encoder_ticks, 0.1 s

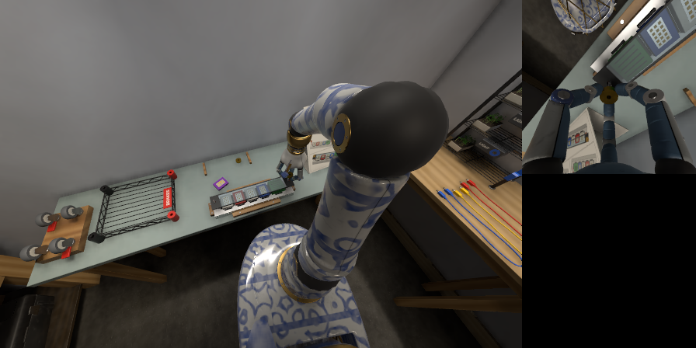R joints 5 6 -1 127 0 46 -31, 395 -35 103, 1 0 -100, 90 43 1, 22, tips 0 -19 146, 16 9 145, -17 10 146. Torso joints 519. Base. Camera 12 140 673, 57 -9 -81, -15 -99 0
2099,2121,2032,3493,2049,2572,1692,22,0,-19,146,16,9,145,-17,10,146,519,0,0,2048

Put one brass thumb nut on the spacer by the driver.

2096,2134,2035,3501,2050,2557,1698,7,0,-7,141,3,2,139,-2,1,138,519,0,0,2048
